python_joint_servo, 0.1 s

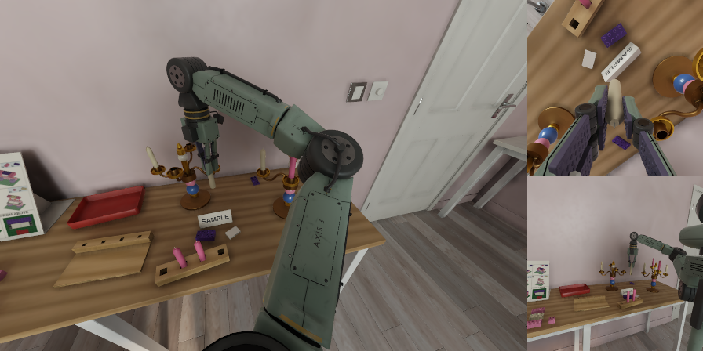R joints 43 113 -72 87 113 -108 -85, 723 47 263, -1 1 -100, 69 72 0, 16. Torso joints 577. Base. Camera 241 -19 562, 78 -18 -59, -22 -98 0
arm.servo_j([0.747, 1.964, -1.250, 1.515, 1.979, -1.891, -1.480])
arm.gripper.move(0.016)
torso.move(0.577)
base.move(0.000, 0.000, 0.000)

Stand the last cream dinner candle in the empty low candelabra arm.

arm.servo_j([0.618, 1.996, -1.305, 1.261, 1.920, -1.932, -1.616])
arm.gripper.move(0.012)
torso.move(0.576)
